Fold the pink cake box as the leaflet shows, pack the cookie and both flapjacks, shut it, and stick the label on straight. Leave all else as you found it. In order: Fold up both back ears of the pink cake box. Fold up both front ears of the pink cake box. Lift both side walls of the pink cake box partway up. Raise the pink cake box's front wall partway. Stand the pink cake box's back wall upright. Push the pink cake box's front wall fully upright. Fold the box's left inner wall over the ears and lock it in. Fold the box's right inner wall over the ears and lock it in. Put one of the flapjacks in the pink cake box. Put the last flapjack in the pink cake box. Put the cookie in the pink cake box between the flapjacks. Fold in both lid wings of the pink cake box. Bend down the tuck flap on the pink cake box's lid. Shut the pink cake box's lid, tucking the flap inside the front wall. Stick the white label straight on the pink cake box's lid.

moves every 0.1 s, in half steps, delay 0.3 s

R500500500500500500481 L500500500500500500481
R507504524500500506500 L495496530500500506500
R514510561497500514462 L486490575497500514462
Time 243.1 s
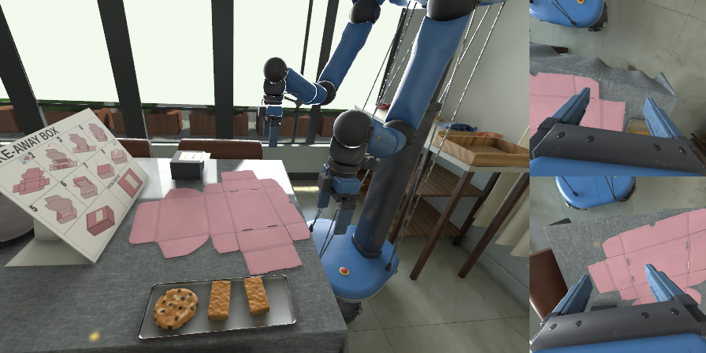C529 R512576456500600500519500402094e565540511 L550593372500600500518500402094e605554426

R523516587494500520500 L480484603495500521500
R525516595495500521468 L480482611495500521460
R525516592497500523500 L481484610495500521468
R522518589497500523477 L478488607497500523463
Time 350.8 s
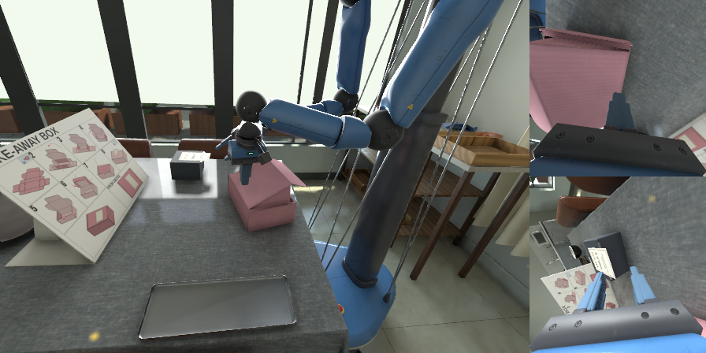C529 R463599473420560493560580502044e583544500 L492590405493598518407500464000e575540393

hold
R549486508491510495494 L497502502500500500517
R597472518483520488486 L495506506502500499525
R616468522481524485500 L496506511
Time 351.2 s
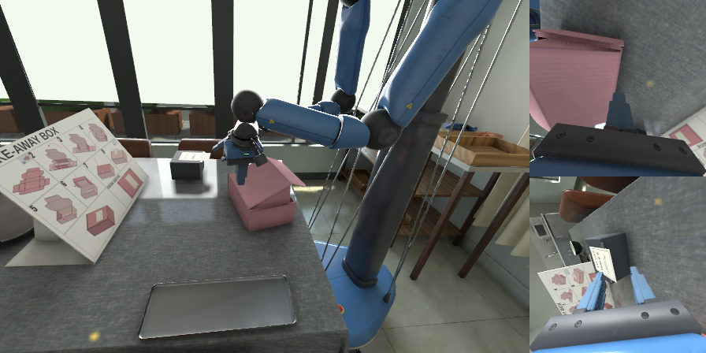C529 R462600473419559492558581506044e583544500 L491589404492598519407500464000e575540393

R614472520478528482479 L497504510502498499533
R607480518477530480500 L496504508
R602488515476532478492 L493506508502500499515
R600496506472536476500 L492506509502500499500
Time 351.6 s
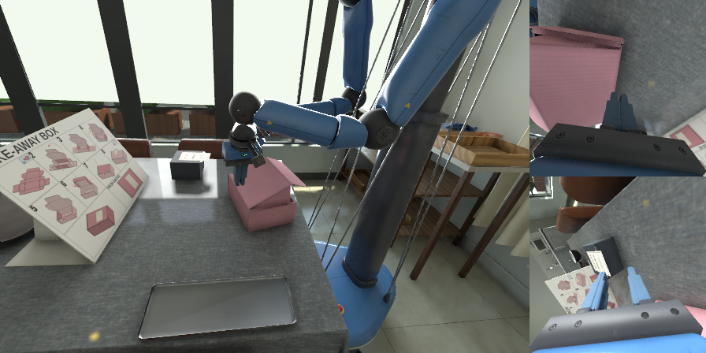C529 R481594477424565496565575487024e601539508 L490591406493598520407501464019e573540393

R601500493468540472494 L492506509503498500509
R604504471463544468500 L496506508
R606508448462546467493 L496506508502500499508
R591510432464544470500 L495506509502500499500
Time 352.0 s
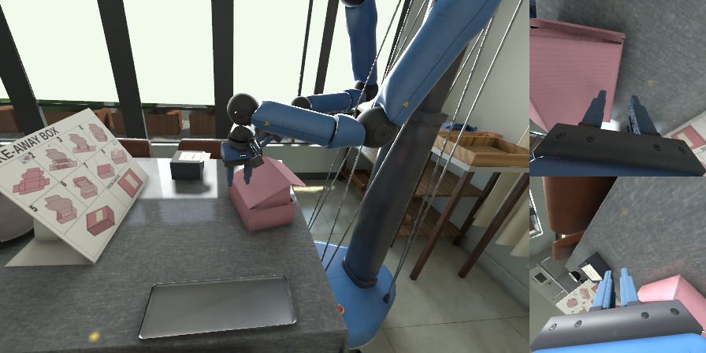C529 R504592479436577500569557456008e610533520 L488592408494597522407502463048e572539394

R571510422468540472500 L495506509502498499508
R553514411473534475500 L493506508502498499500
R541518403478528479500 L493506508502500499504
R535520395482522483500 L495506506502500499500
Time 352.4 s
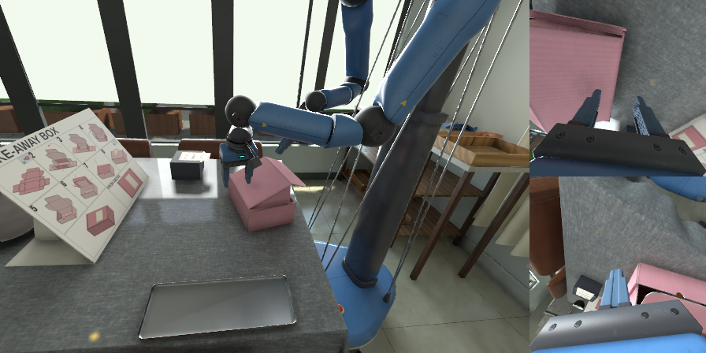C529 R525593467454589495558526423000e597533534 L488593410494597523407503463064e570539394

R532522392483518485500 L496506508
R526518409489512489500 L498504507502498499500
R518514438495506494500 L498502504
R508508468498502497500
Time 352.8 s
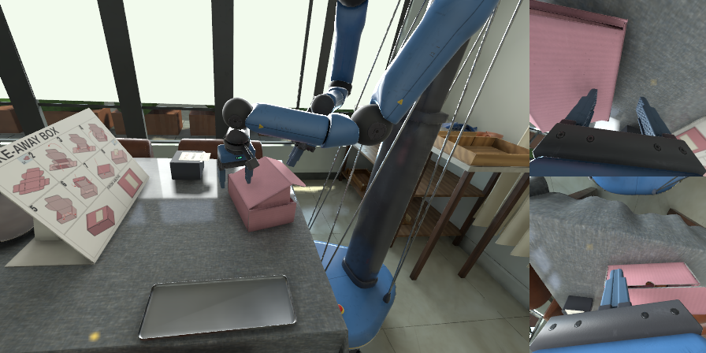C529 R534597445465593489544506410000e582540525 L486595411495597524408504462070e569538394

R503502490 L500500503
hold
hold
R488498491498502501500
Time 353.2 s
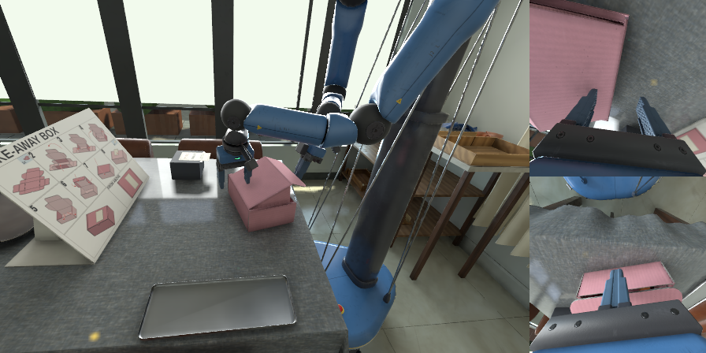C529 R537600434468594487540501408000e578542518 L486595412495597524408505461070e568538395

R478496484
R479484486
R487470493502500499500
R489462496502500496500
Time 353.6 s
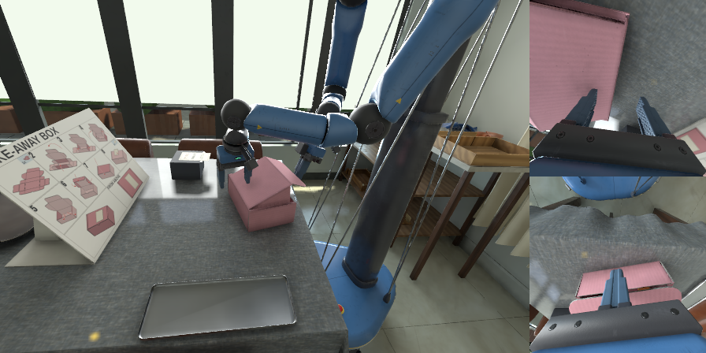C529 R535600433468594487539500408000e578542516 L486595412495597524408505461070e568538395

R489464496502500493500
R488480494507500482500
R488500494512500473500
R485518494512500470500
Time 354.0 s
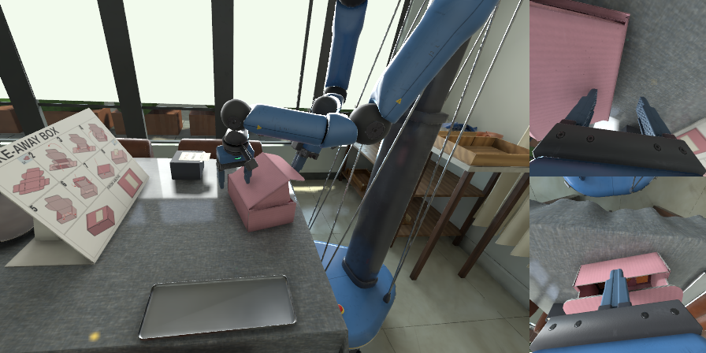C529 R532593431470595488539500408000e578543512 L486595412495597524408505461070e568538395

R481526492512500473500
R480528490510500477500
R477526490508500484500
R473524488504500492500 L503504500
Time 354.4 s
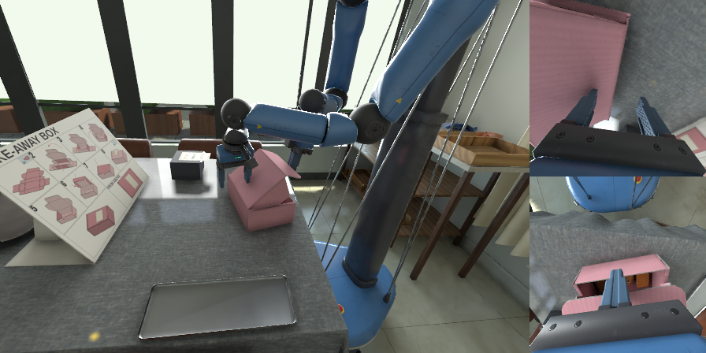C529 R529594430489599495539500408000e574545501 L485595412495597524408505461069e568538395

R472518486502502496500
R481510492
hold
hold
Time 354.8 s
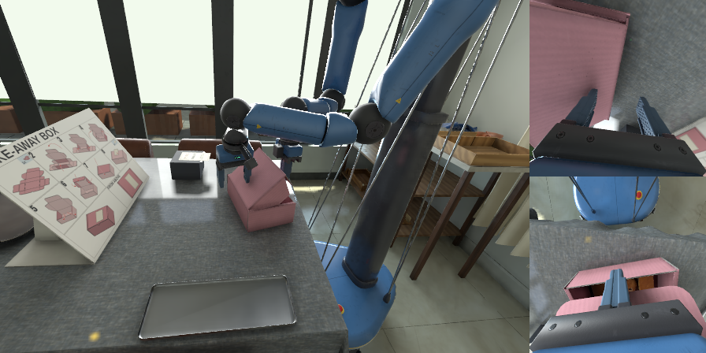C529 R524600428500600500539500408000e569545493 L485595412495597524408505461069e568538395

hold
R489498496 L502506499
R481498492498498501500 L502508496
R484498492 L503510498500502500500
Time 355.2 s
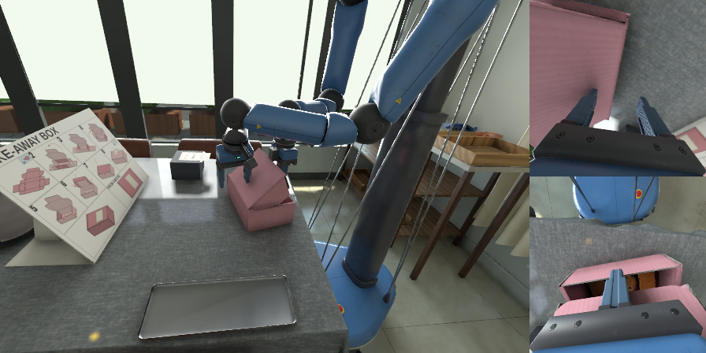C529 R522601427500600500539500408000e569545492 L485595412495597524408505461069e568538395

R492500496 L507514499
L510518500
R500498500 L511520501
R504498502 L511522501
